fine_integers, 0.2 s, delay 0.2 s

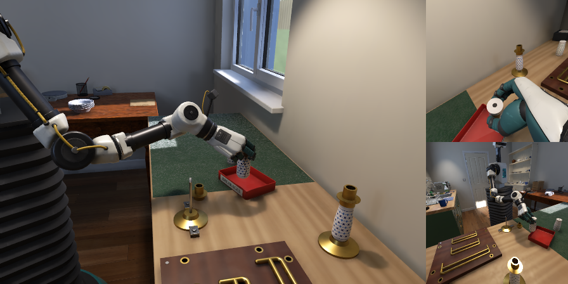R 589 -492 156, 71 9 -69, 12 -99 0, 29, tips 15 23 124, 24 65 125, 6 69 126, -10 43 56, -22 42 51. Base. Camera -48 -1061 526, 61 70 -37, 76 -66 2
58943,-49188,15641,-28427,-1733,-12057,2912,1506,2305,12428,2359,6542,12522,584,6892,12586,-1003,4307,5550,-2185,4183,5056,0,0,0

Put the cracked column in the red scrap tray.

58675,-49237,15821,-28429,-1730,-12062,1417,1676,4518,11830,2204,5618,12288,596,5607,12135,-1016,4335,5534,-2146,4182,5051,4005,1937,948
